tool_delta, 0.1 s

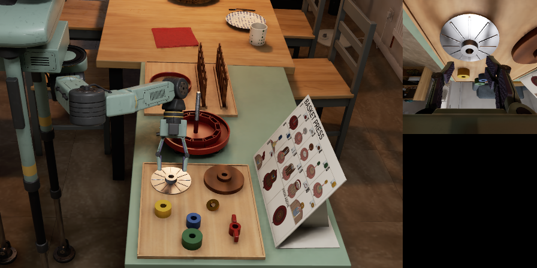R -18 1114 1344, 3 82 -57, 100 0 5, 66. Base. Camera 1187, 4 59 81, 100 -7 0

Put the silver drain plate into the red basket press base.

R501500502500500500500
